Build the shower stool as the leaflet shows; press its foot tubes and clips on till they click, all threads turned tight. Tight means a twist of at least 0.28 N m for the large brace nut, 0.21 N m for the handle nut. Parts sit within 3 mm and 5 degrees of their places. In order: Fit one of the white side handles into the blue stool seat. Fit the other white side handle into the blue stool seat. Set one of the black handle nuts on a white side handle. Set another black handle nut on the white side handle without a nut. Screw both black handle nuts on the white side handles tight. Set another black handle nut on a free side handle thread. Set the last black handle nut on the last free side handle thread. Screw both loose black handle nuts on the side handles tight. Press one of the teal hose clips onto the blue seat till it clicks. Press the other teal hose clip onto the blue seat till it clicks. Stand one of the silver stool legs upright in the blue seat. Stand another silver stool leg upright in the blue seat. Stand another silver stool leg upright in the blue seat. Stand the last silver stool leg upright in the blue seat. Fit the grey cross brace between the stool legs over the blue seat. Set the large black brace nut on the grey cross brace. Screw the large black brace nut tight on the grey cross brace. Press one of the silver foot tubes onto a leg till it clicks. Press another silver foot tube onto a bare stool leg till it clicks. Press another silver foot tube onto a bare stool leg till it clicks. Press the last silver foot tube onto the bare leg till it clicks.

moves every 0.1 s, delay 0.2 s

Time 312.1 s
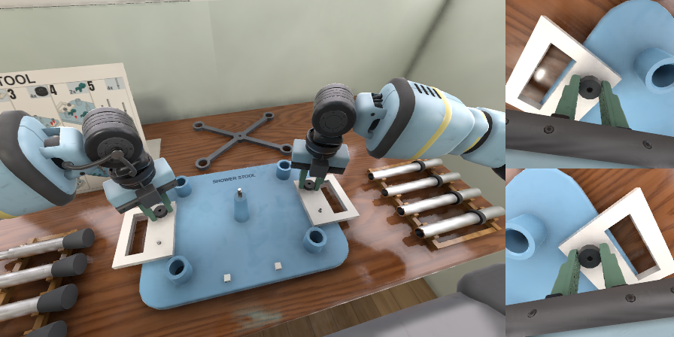C549 R534603328500600499592500461027e607550303 L447603310500600500591501542026e387547262

R500500500501560500500e499501500 L501500500500560499500
R499500500502560500500 L501500500500560498500
R499500500502560500500 L501500500500560498500e500498500
R499500500501560500500 L501500500500560498500
R499500500501560500500e500501500 L501500500500560499500
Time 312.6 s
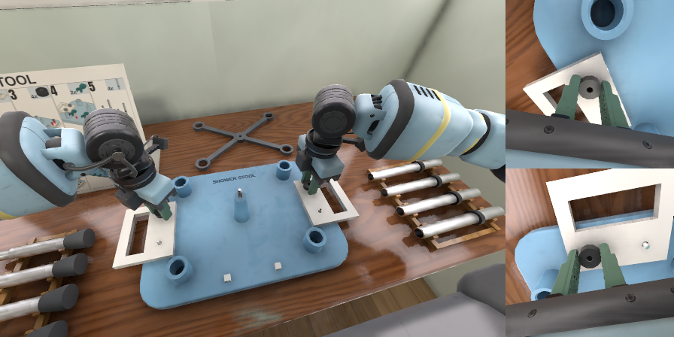C549 R534604328500600500506500400027e607552303 L447604310499600500578501438026e387547262

R499500500502560500500 L501500500499561499500
R499500500502560500500 L501500500499561499500e501498501
R499500501502560500500 L501500500499560499500
R499500501502560500500e500501500 L501500500499560499500
R500500501502560500500 L501500500499560499500
